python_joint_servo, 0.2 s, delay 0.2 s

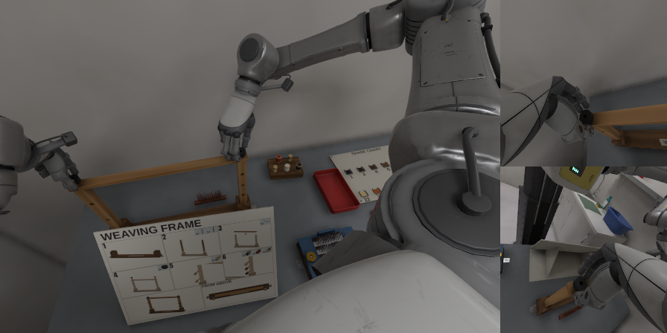R joints 87 80 -104 103 -39 62 80, 487 -262 314, 1 1 -100, -43 90 0, 36, tips 14 24 134, 26 77 135, 7 77 135, -11 44 65. L joints 108 54 -120 124 48 -55 115, 636 129 312, -1 -1 -100, -100 -8 1, 36, tips 14 -24 134, 26 -76 135, 6 -77 135, -11 -44 65. Torso joints 797. Base. Head -34 49. Camera 121 -45 734, 54 -37 -75, -56 -83 0
right.servo_j([1.513, 1.399, -1.809, 1.793, -0.683, 1.090, 1.398])
right.gripper.move(0.036)
right.move_thumb(0.014, 0.024, 0.134)
right.move_index(0.026, 0.077, 0.135)
right.move_middle(0.007, 0.077, 0.135)
right.move_ring(-0.011, 0.044, 0.065)
left.servo_j([1.886, 0.947, -2.103, 2.157, 0.843, -0.967, 2.001])
left.gripper.move(0.036)
left.move_thumb(0.014, -0.024, 0.134)
left.move_index(0.026, -0.076, 0.135)
left.move_middle(0.006, -0.077, 0.135)
left.move_ring(-0.011, -0.044, 0.065)
torso.move(0.797)
base.move(0.000, 0.000, 0.000)
head.move(-0.596, 0.851)

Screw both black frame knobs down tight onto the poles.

right.servo_j([1.565, 1.167, -1.784, 1.639, -0.853, 1.563, 0.832])
right.move_thumb(0.015, 0.025, 0.134)
right.move_middle(0.006, 0.077, 0.135)
right.move_ring(-0.011, 0.044, 0.071)
left.servo_j([1.926, 0.730, -2.015, 2.029, 1.323, -1.382, 2.546])
left.move_index(0.026, -0.077, 0.135)
left.move_ring(-0.011, -0.043, 0.070)
